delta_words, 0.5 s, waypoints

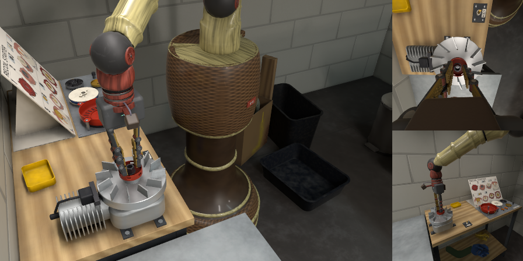R -161 563 658, 1 100 1, 87 -1 49, 26. Base. Camera 718, 0 58 81, 100 0 0

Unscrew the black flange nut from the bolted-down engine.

R down 1 tipaway 0 close 17
